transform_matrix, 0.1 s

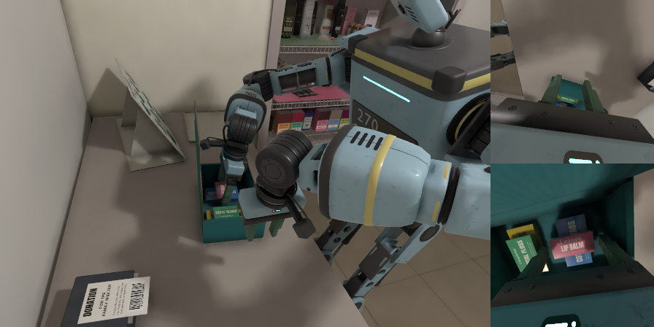R 512 -94 903, 21 -4 -98, -10 -99 2, 95. L 504 195 1018, 0 -18 -98, 100 1 0, 40. Base. Camera 684 559 1459, -28 -78 -56, -95 29 7
right matrix: 0.973 -0.105 0.207 0.512 -0.099 -0.994 -0.040 -0.094 0.210 0.018 -0.978 0.903; gripper: 0.095
left matrix: -0.008 1.000 0.004 0.504 0.984 0.009 -0.179 0.195 -0.179 0.002 -0.984 1.018; gripper: 0.040
base: 0.000 0.000 0.000

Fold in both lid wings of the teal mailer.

right matrix: 0.973 -0.105 0.206 0.512 -0.099 -0.994 -0.040 -0.094 0.209 0.018 -0.978 0.914
left matrix: -0.004 1.000 0.002 0.506 0.982 0.005 -0.189 0.194 -0.189 0.001 -0.982 1.019
